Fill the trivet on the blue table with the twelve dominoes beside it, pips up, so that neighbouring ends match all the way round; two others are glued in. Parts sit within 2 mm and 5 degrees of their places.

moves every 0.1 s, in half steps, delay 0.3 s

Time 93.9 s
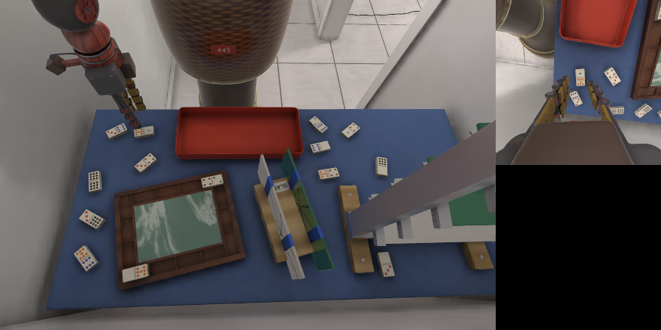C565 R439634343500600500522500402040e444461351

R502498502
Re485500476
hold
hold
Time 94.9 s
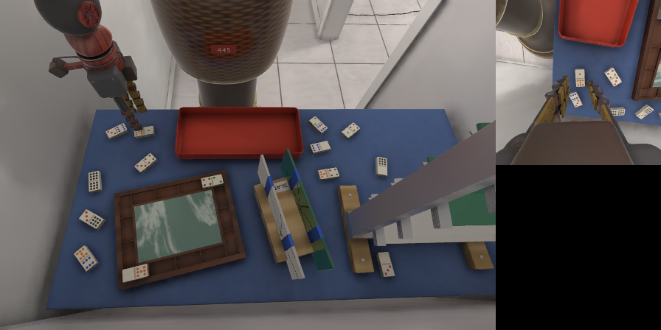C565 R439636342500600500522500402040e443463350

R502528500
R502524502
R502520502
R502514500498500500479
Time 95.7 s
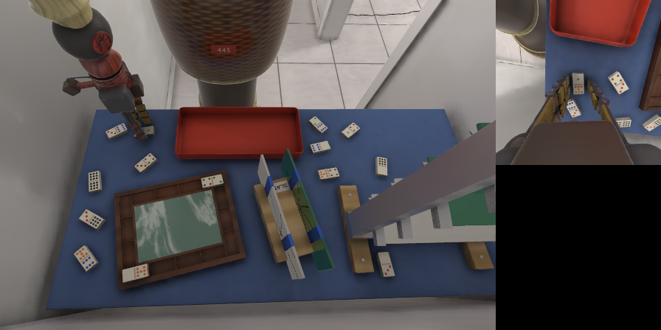C565 R439646341500600500523500403040e441473346

hold
R502498502
hold
R502498502500500502492
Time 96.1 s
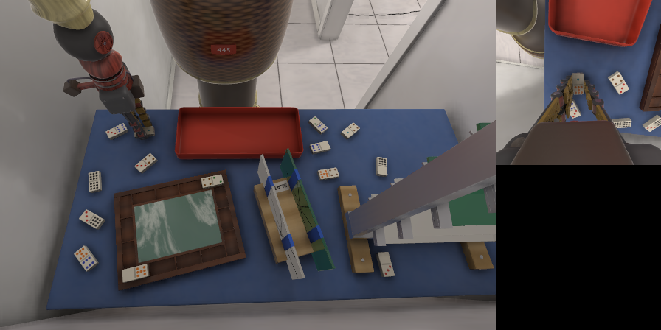C565 R439646341500600500523500403025e441473346

hold
R502498502500500500500
hold
hold
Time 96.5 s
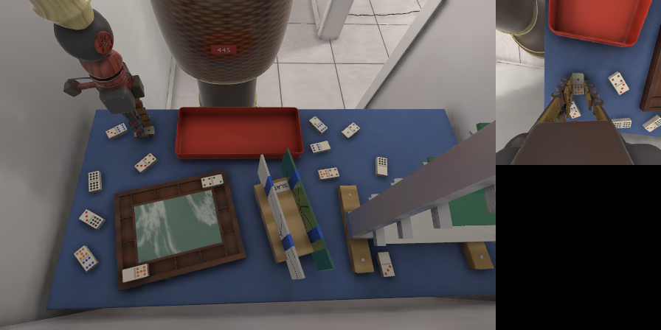C565 R439646341500600500523500403024e441473346

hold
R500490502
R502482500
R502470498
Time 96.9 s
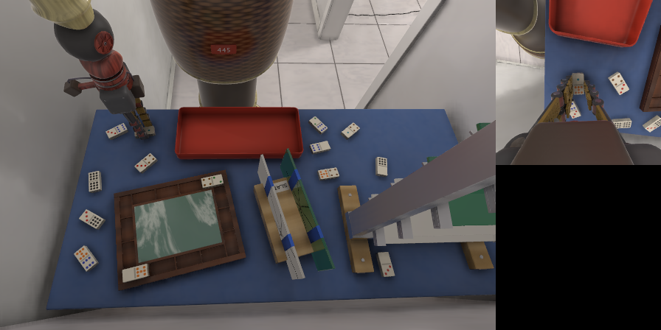C565 R439646341500600500523500403024e441473346

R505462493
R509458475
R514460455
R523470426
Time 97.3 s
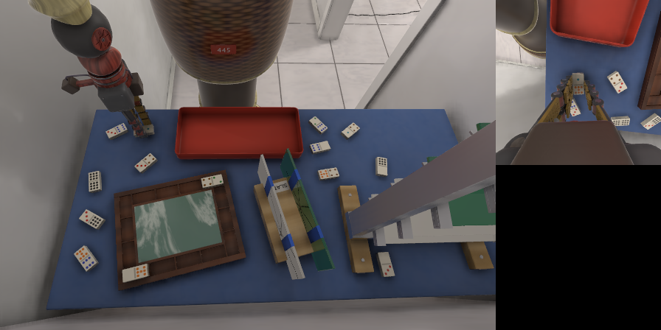C565 R439643341500600500523500403025e443468347

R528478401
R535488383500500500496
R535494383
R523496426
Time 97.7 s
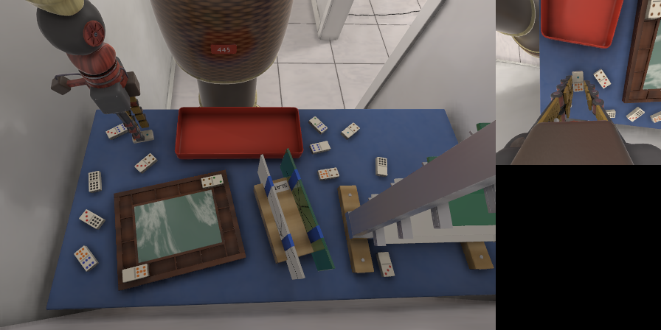C565 R442636330500600500523500403020e451463344

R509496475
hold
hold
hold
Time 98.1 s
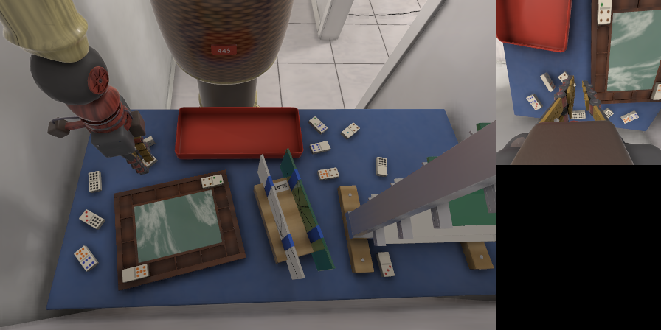C565 R447635310499600501523501403019e458465338

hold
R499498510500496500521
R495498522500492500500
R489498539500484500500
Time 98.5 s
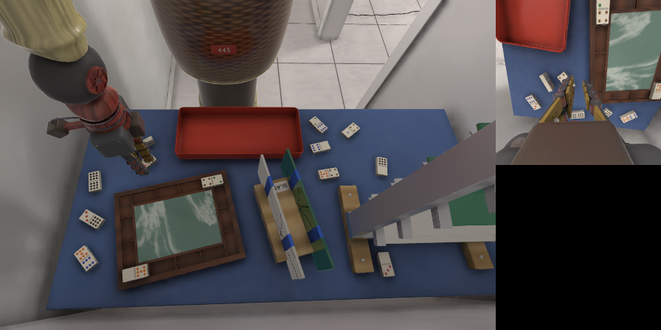C565 R447635311500600500523500403019e457465338

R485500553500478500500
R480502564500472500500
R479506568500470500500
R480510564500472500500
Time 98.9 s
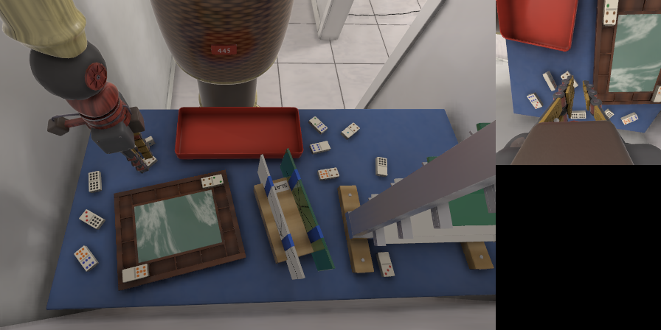C565 R446636316500600500531500405022e455464341

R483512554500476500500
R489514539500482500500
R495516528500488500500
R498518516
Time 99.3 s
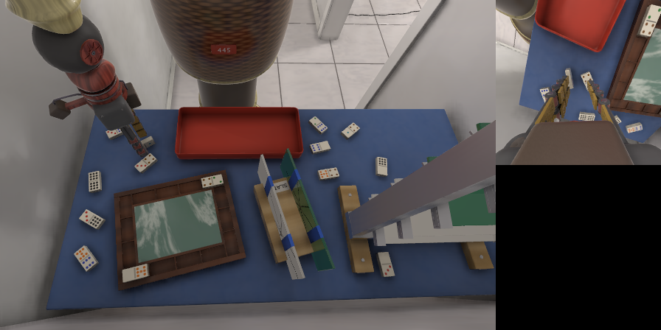C565 R441638329500600500549500413040e448465344

R499518506
R500514502500500500500
R502508500
R500502504
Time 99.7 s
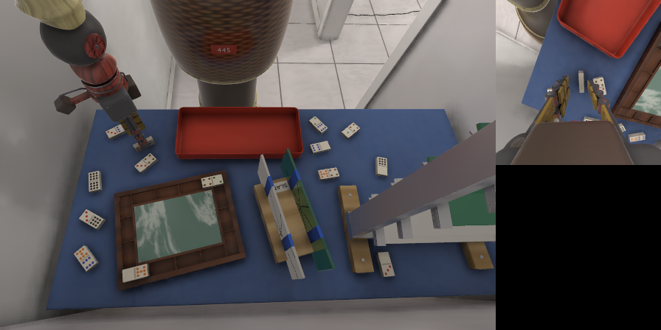C565 R440642333500600500555500416040e445469344

R499498506
R497496508
R497496510
R495494511
